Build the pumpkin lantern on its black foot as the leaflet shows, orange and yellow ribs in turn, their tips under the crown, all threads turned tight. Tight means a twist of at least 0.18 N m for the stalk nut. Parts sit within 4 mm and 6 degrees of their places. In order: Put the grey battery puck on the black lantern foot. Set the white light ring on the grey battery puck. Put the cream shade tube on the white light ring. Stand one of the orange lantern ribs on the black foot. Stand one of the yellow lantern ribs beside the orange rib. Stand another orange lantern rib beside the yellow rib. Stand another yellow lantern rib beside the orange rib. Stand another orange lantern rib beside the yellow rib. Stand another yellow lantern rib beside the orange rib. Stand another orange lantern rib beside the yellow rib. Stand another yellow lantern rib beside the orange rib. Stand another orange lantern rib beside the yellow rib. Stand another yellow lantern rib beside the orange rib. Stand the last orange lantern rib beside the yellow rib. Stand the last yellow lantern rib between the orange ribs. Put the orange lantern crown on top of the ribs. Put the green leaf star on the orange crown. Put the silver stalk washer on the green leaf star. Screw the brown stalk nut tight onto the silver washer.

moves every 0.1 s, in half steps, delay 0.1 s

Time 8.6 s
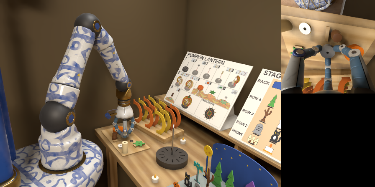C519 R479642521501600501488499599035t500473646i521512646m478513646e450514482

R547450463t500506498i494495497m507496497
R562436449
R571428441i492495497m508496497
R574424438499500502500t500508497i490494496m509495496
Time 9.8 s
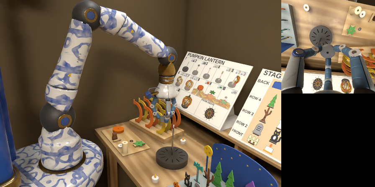C519 R525603482500600501487499599035t500474646i522512646m478513646e456504455

R532504474t500508497i490493495m509494496
R513510490t500506498i493495497m506495498
hold
R500502500498500499500
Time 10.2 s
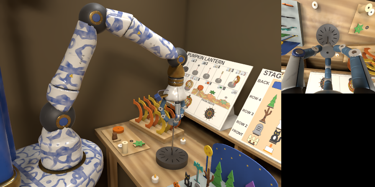C519 R531604477500600501487499599035t500473646i522512646m478513646e461506456

Rm507496497
hold
hold
R502500501
R503502502
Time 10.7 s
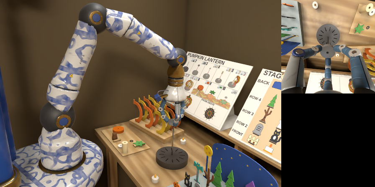C519 R531604477500600500487500599035t500473646i522512646m478513646e461506456

R504506505
R502508504
R500508500
R498508499
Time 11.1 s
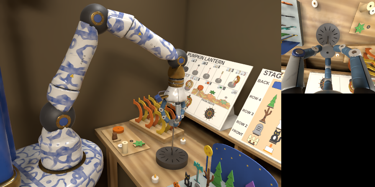C519 R532605478500600500487500599035t500473646i522512646m478513646e462507457

R500508500
R500510500
R500510500
R500508500
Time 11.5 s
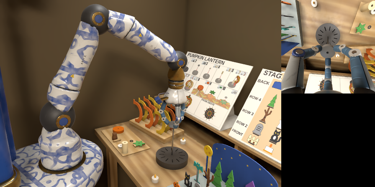C519 R532607477500600500486500599035t500473646i522512646m478513646e463507457

R500508500
R500508500
R500506500
R498504499
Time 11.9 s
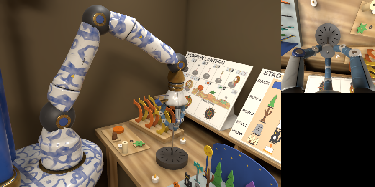C519 R532609478500600500486500599035t500473646i522512646m478513646e463508457

hold
hold
R500520500t500506498i495495498m506496498
R503544500t500503499i498498499m503498499
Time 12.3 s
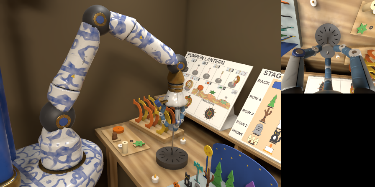C519 R532610477500600500487500599035t500473646i522512646m478513646e463508457

R503560500t500499500i500501500m499500500e525518521
R503564500e526520522
R501554498500500497500i499500500e520516517
R500534500499500494500
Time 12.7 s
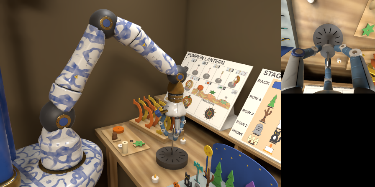C519 R532622477500600500487500599038t500472646i523513647m477513646e469512461

R497520500497498488500m501500500
R496510502493498482500i498498499
R496504502491500478500
R496504502489502477500i498498499
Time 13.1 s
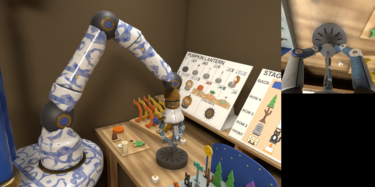C519 R532628478508600498486504599038t500472646i523514647m477513646e468512464

R496504502489502477500i498498499
R496504502489500477500t500502500
R494504501489500477500i497498499
R494504501491500476500
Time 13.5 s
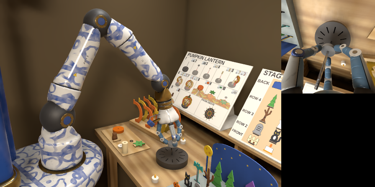C519 R532628478525596490488513598037t500473646i523513646m477513646e461511469

R496506502491500476500
R496508502489500477500
R496512502491500481500
R499514502494500485500i497498499
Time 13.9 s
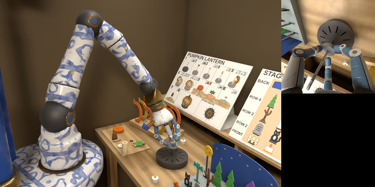C519 R531629478541590484491522597036t500474646i523512646m477513646e452513478

R500524500496500489500
R500534500498500496500
R501534498
R501526498
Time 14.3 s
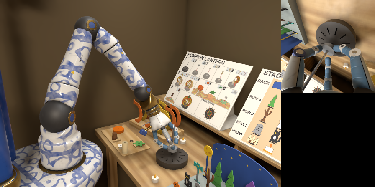C519 R531635478548586481493525597035t500474646i522512646m477513646e449518487

R501516498i497499500
R501506498
hold
hold
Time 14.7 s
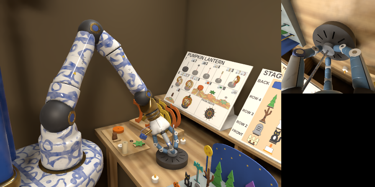C519 R531638478547586481493525597036t500474646i522512646m477513646e451520490

hold
R485492506
R470486513
R460486517500502503500i501501500
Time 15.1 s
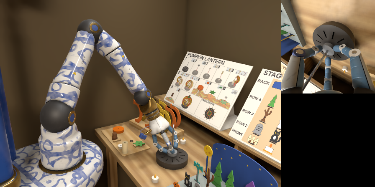C519 R530638479547586481493525597035t500474646i521512646m477513646e449520490

R453488520502504507500t500499500i503502500m499500500
R435486527506508515500
R417486535509512522500t500499501i503502501
R402486542513516527500
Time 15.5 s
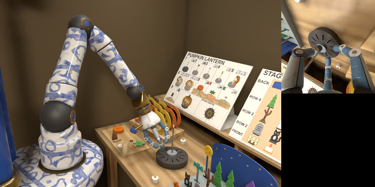C519 R518635483542589482495522597036t500473646i522513646m477513646e442515486

R397486545516520529500m500501500
R394488546517524530500e487472453
R394490546519526531500
R402498542520526530500
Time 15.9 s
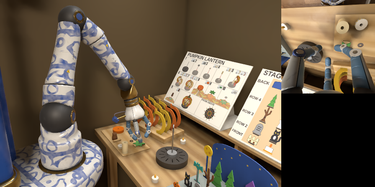C519 R495632493522597488506511599039t500473647i524514647m477514646e438508475

R417510535520524527500
R443530523515518521500
R471546509509512512500
R490546503505506506500
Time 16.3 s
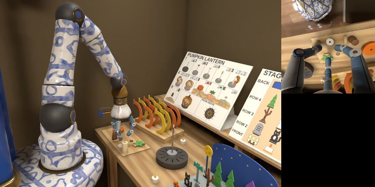C519 R477635500503600498522501598039t500473647i524514647m477514646e439506471

R497538500
R500522500
hold
hold
